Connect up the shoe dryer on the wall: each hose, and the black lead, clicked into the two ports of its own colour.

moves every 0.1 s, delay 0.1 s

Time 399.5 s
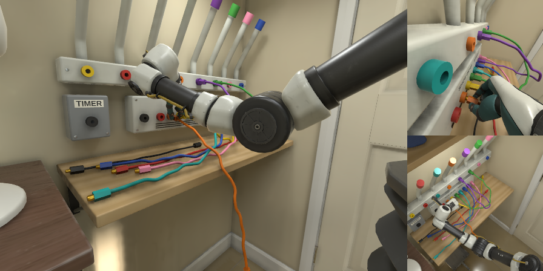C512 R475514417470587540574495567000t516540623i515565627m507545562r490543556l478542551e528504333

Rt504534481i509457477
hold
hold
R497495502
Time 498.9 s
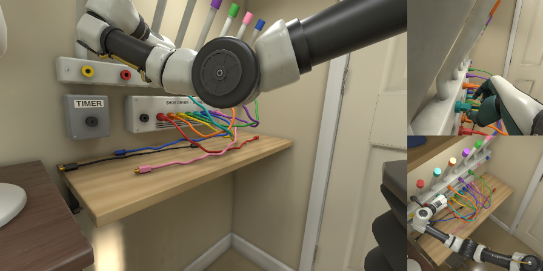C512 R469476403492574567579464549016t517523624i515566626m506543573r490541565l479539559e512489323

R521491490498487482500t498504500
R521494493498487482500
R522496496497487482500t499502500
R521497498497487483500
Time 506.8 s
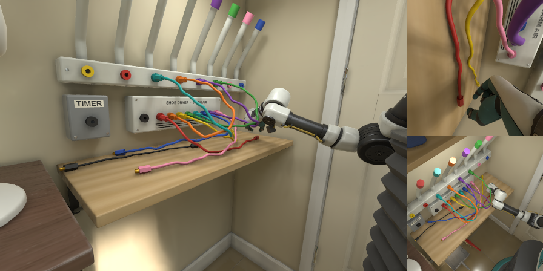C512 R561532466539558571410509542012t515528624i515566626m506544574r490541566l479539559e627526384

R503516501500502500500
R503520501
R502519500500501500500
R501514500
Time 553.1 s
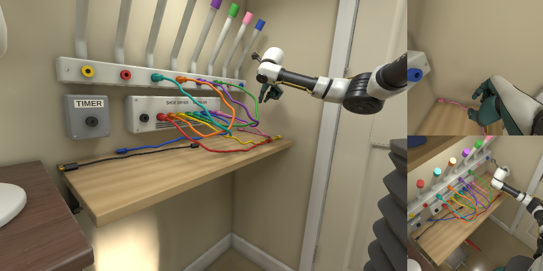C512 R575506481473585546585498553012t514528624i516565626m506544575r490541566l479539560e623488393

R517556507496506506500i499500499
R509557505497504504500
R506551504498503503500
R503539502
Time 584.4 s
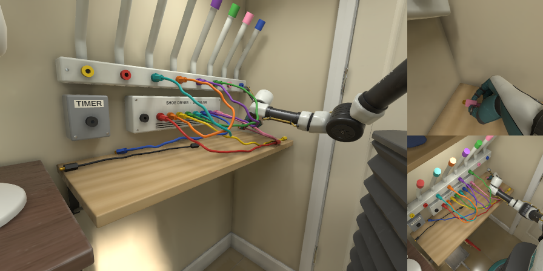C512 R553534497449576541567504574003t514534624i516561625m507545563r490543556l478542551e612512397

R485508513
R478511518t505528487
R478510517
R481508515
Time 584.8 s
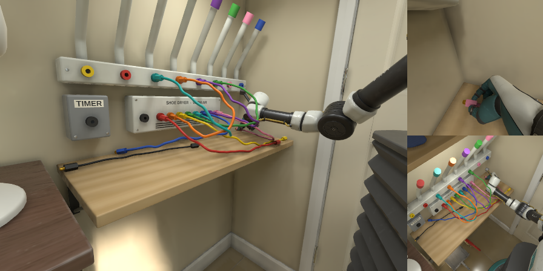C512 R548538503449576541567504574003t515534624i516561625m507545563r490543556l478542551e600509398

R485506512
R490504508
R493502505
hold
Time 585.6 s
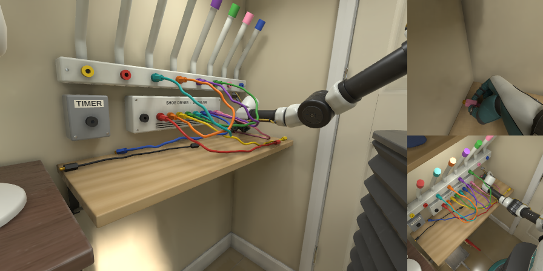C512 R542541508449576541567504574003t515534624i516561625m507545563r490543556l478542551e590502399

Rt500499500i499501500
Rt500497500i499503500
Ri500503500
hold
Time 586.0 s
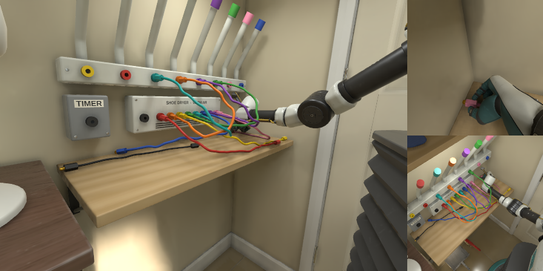C512 R542541508449576541567504574008t515531624i516564625m507545563r490543556l478542551e590502399

hold
R501499498i499501500
R501500499
hold
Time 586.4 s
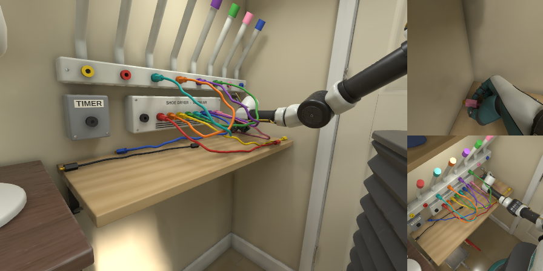C512 R542541508449575541567504575009t515531624i516564625m507545563r490543556l478542551e589502399

Ri499501500
hold
hold
R501500498498500501500t500504500i500497500m499499511r500497510l501497509
R501500498497500502500
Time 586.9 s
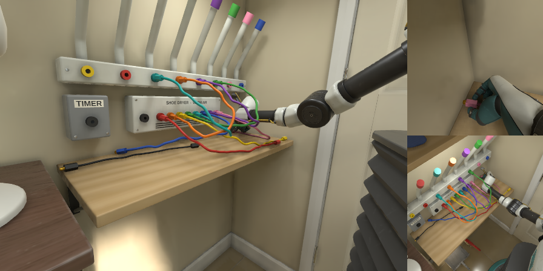C512 R542541508449575541567504575008t515531624i515564625m507544565r490542558l478541553e589502399

Rt500499500i500501500
Rt500503499i500496499r500500502l500500501
Rt501508497i501492497m500500498r500501498l500501498
Rt501512497i501489497m500500497r500500497l501500497
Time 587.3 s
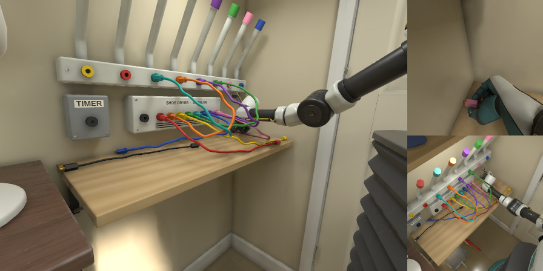C512 R542541508448575540566507574005t515532624i516563625m506544572r490540565l479539558e589502399

R500500496m500500497r500500497l501501497
R499500495m500500497r500500497
R498500494i501490497m500500497r500500497l501500498
R497500494m500500497r500500497l500500498
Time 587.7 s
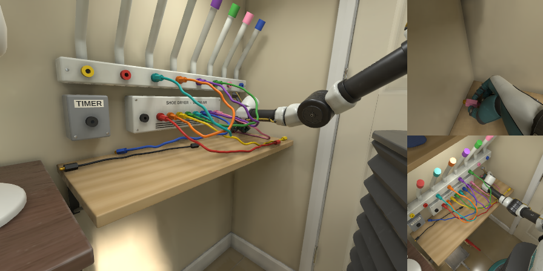C512 R542541508448575540566507574005t515533624i516563625m506544569r490540561l479540555e590502399

R497500494t501511497i501488497m500500497r500500497l500500498
R498500494
Ri502488497m500500497r500501497l500501498
R499501496
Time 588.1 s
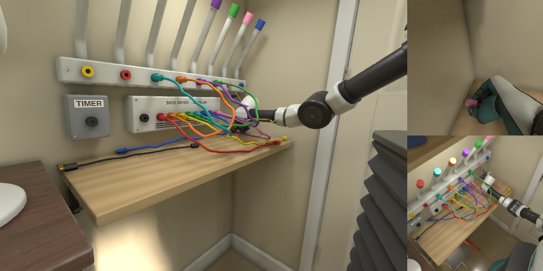C512 R541541507448575540566507574005t515534624i515563625m506544566r490540558l479540553e590503398

hold
Rm500501498r500501499l500501499
hold
R500500498t502516494i502483494r500502499
R501498497t502517494i502482493
R501497497t502518494i503481493
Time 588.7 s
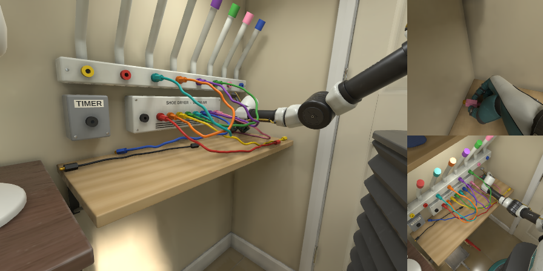C512 R540541506448575540566507574004t515534624i515562625m506545563r490543556l478542551e590503398

R502496497
hold
Rt501513496i501487496
R501496498t501507498i500492498r499501499
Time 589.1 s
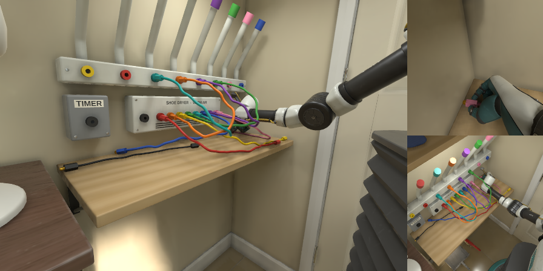C512 R541541506448576539566507574004t514534624i516562625m506545563r490543556l478542551e591504398

hold
Rt502508498
hold
hold
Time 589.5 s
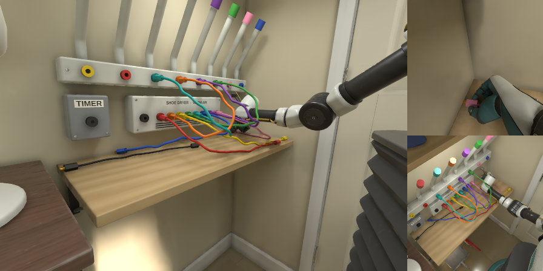C512 R541541506448576539566507574005t515533624i515562625m506545563r490543556l478542551e591504398

R500499500
R499501502
R498501502
R499501501
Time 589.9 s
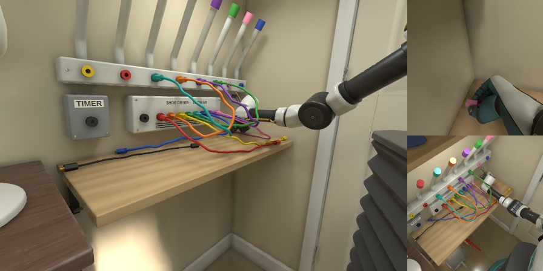C512 R540541507448575540566507574005t515533624i515562625m506545563r490543556l478542551e589503399

Rt501511497i501490497
Rt501513496i502488496
Rt501515495i502486495
Rt502517494i503484495
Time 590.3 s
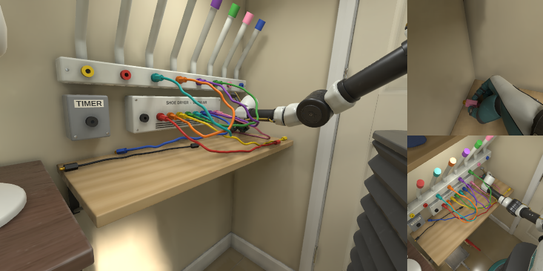C512 R540541507448575540566507574005t515533624i516562625m506545563r490543556l478542551e589502399

Rt502519493i503483494
R501498499t502520493i503482494
Rt502519493i502482493
hold
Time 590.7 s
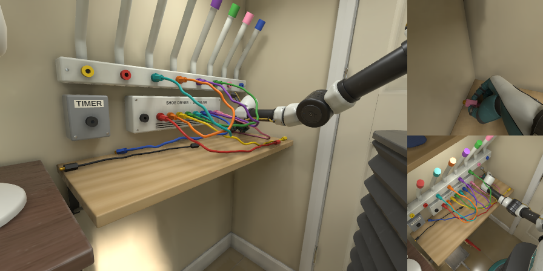C512 R540541507448576540566507574004t515534624i516561625m506545563r490543556l478542551e589502399

hold
hold
R501498498
hold
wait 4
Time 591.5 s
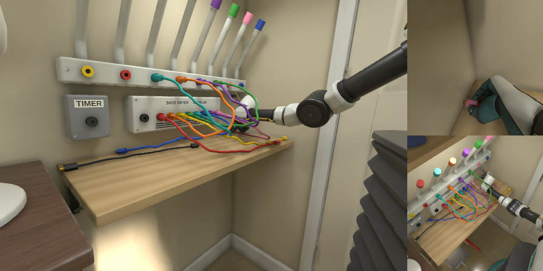C512 R540541507448576540566507574004t515534624i515561625m506545563r490543556l478542551e589502399

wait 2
Rt502518494i503484495
Rt501508498i501493498
Rt500499500i500501500
Rt500497500i499502500
Ri500502500
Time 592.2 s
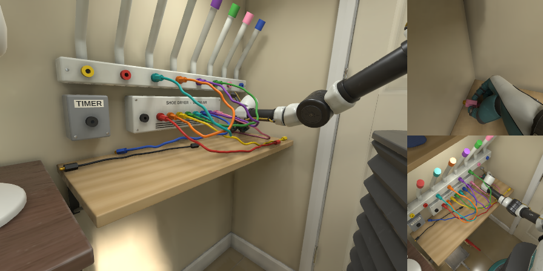C512 R540541507448576539566507574007t515531624i515563625m506545563r490543556l478542551e589502399

hold
hold
R501498498
R503500497i499501500
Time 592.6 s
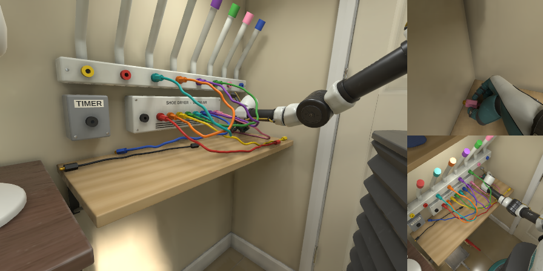C512 R540541507448576540566507574009t515530624i516564625m506545563r490543556l478542551e589502399

R504500496
R505500496
R504500496
R503500497
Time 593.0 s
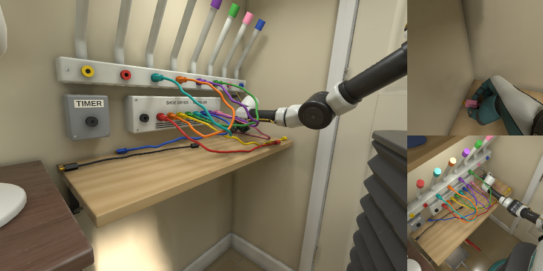C512 R541541506448575540566507575009t515530624i515564625m506545563r490543556l478542551e591504398

Ri499502500
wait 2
R502499499496498503500
R503499499493496505500
R503499499492495506500i499502500
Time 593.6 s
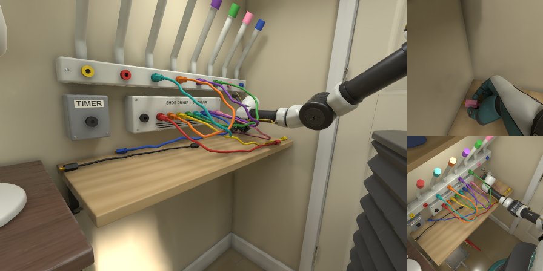C512 R542541506446575537565510575009t515530624i515564625m506545563r490543556l478542551e592503399

R502499499493495505500
hold
hold
R500500497499500501500i499502501
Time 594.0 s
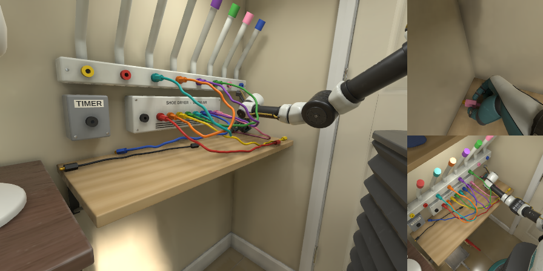C512 R542541506440574529560519578009t515530624i515565624m506545563r490543556l478542551e594502401

hold
hold
hold
Rt500504500i500497500m500499512r500497511l501497508
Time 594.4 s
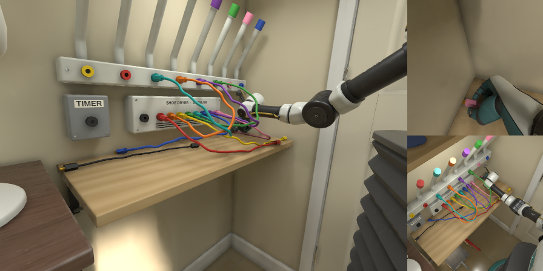C512 R542541506439574529560519577009t515530624i515565625m506545563r490543556l478542551e594502401

hold
Rt500504500i500497500m500500509
Rt501500500i500501500
Rt500503499i500497499m500500499r500500499l500501500
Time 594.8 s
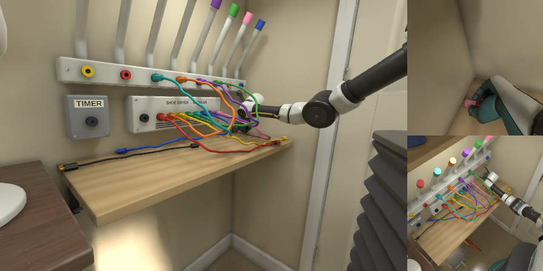C512 R542541506439574529560519577005t515533624i515564625m506544574r490540566l479539559e594502401

Rm500500497r500500497l500501498
R500500498t500504499
Rm500500497r500500497l501500497
Rm500500497r500500497l501501498
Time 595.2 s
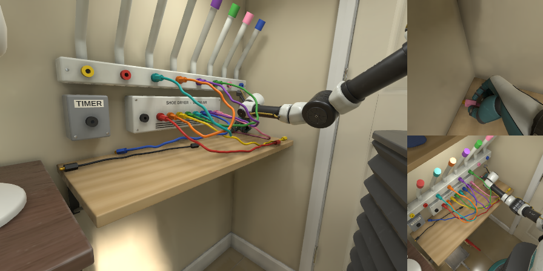C512 R542541506439574529560519577005t515533624i515563625m506544571r490540564l478539557e594502401

Rr500501498
R500500498501500499500
R500500497504500497500
R499501496506500495500
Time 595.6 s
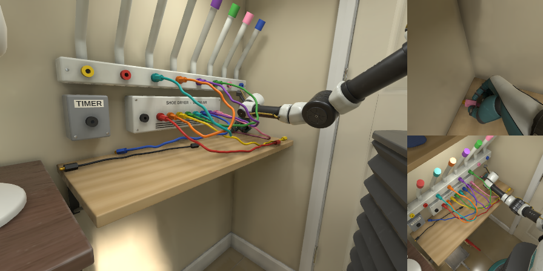C512 R542541506440574530561517578005t515533624i515563625m507544569r490541561l479540555e594503400

R499501496507500494500
R499501496507500495500
R499501496507500495500
R499501496506500496500
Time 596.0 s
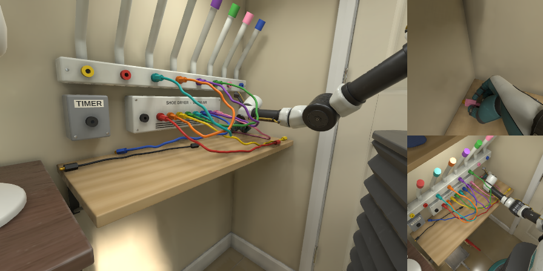C512 R542541506446575537561506579005t516534624i515564625m507544569r490541561l479540555e594505398

R499501497505500496500
hold
R499502498502500498500
hold
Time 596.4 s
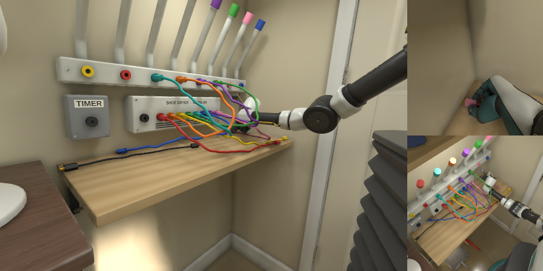C512 R541541506449575541561499579005t516534624i515564625m507544569r490541561l479540555e593506397

hold
R500501498
Rt498502499m500500499r500500499l500500499
hold
R501501498
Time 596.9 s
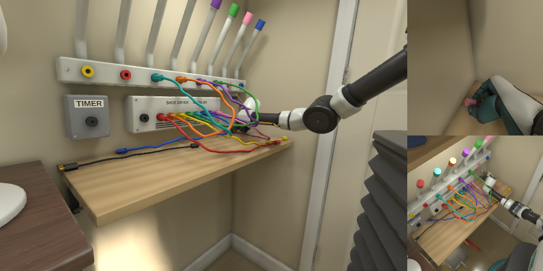C512 R541541506449575541561499579005t516534624i515564625m507544568r490541561l479540555e593506397

R504501496498500497500
R508500494496500495500
R511500492494500492500
R513499491493500492500
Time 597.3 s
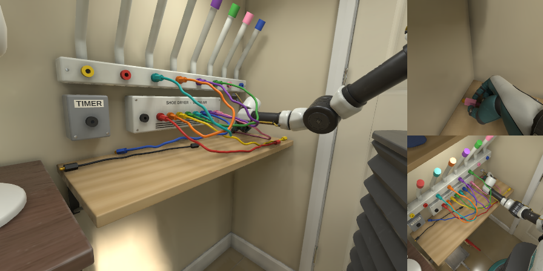C512 R544541504454580537561499579005t516534624i515564625m507544568r490541561l478540554e594507397

R512499491493500492500
R510499492495500493500
hold
hold
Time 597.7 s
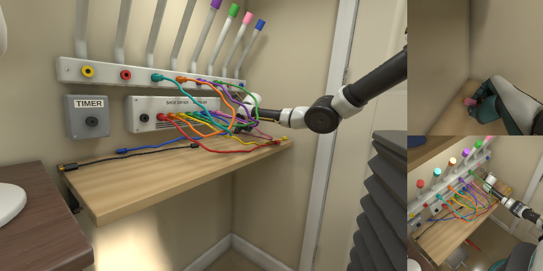C512 R547541502459585532561499579005t516533624i515564625m507544568r490541561l478540554e595506398

hold
hold
hold
hold
R501498499
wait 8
Rt499501500i501498500
Rt500501500i500500501
Rt500498500i500502500
hold
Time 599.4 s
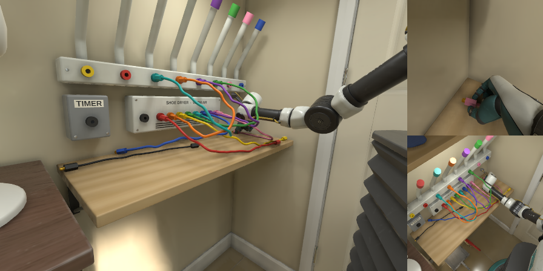C512 R547541502460586532561499579007t516532624i515565626m507544568r490541561l478540554e595506398

R500498499
hold
R501498499497500502500
R501498500493500505500
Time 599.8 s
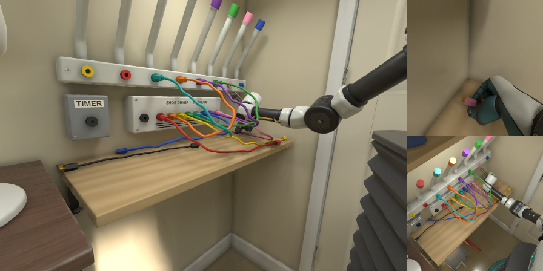C512 R547541502458586530561502579008t516531624i515566625m507544568r490541561l478540554e595506398

R502498501489500508500
R502499501486500510500
R502499501486500510500
R501499500488500509500i499500500
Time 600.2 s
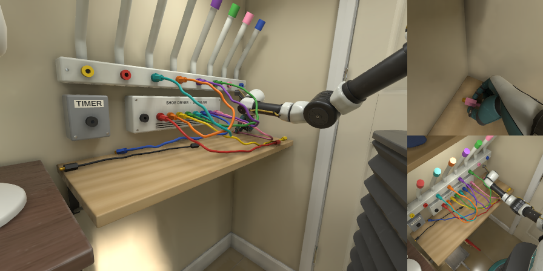C512 R548540503449584519560519578008t516531624i516566625m507544568r490541561l478540554e596501402

R500500499491500507500
R500500498
hold
R500501497499500500500
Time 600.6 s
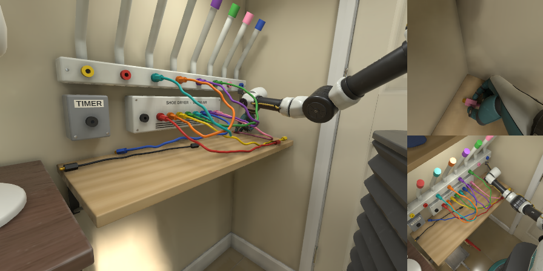C512 R547540503444582513559528576008t516531624i515565625m507544568r490541561l478540554e596499404

hold
Ri499501500
Rt499503501i500498501m500500506r500499505l500499505
hold
Rt499503500i500497500
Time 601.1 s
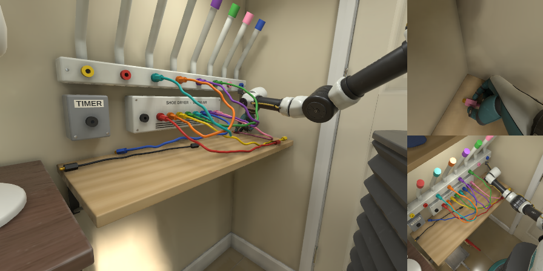C512 R548540503444582513559528576006t515532624i515564625m507543571r490540563l478540557e596499404

Rt500505500i500502500
Rt500503499i500498500
Rt501508498i501493499m500500499r500500499l501500499
Rt501512496i501488497m500500497r500500497l501500497
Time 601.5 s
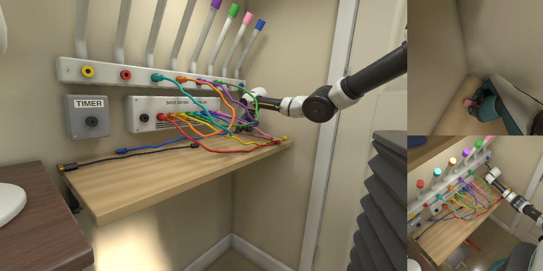C512 R547540503444582512559529576004t515534625i516563625m507544574r490540566l478539559e596499404

Rt501513496i502487496
Rm500500497r500500497l501500497
Rm500500497r500500497
Rm500500497l501500498
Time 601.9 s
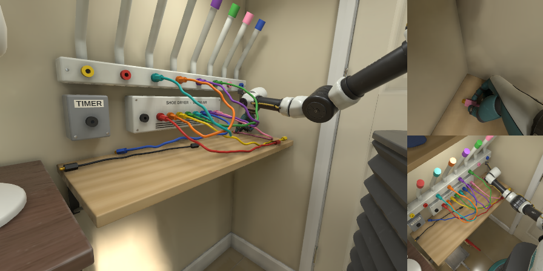C512 R547540503444582512559529576003t515535625i516561625m507544570r490540562l479539556e596499404

Rt501514495m500500497r500500497l500500498
hold
Rm500500497r500501497l500500498
hold
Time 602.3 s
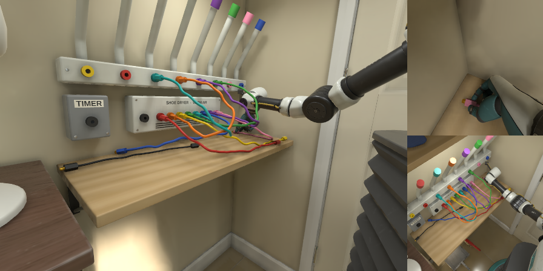C512 R547540503444582512559529576002t515535624i516562625m507544567r490540559l479540554e596499404

Rt501513496m500500497l500501498
hold
Rm500501498r500501499l500501499
hold
hold
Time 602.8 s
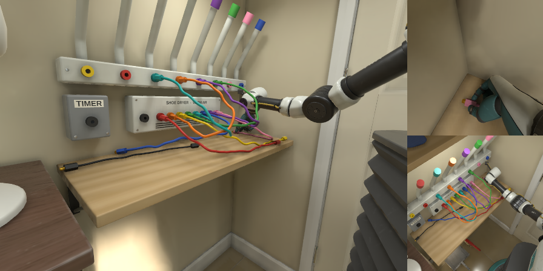C512 R547540503444582512559529576003t515535624i516562625m507545563r490541557l478541551e596499404

R500500497t502521492i502480493m500500501r499501500l500501500
R501499495t504532485i505470486
R503499492t504532484i506469485r499501500
R505499489500500499500m500500499r500501499
R509497485504500497500t503530485
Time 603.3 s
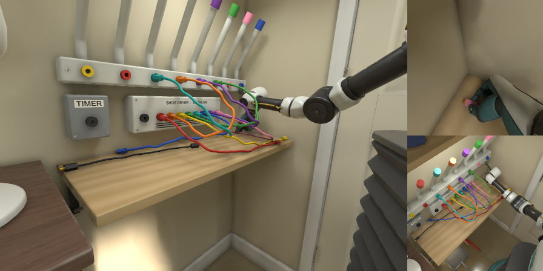C512 R548540502444582512559529576001t516537624i516561625m507545564r490542557l478542551e598501404

R512493481507500494500i506468484
R513492479509500493500
R512490481509500493500
R509492485507500495500t503526488i505473487l500500499
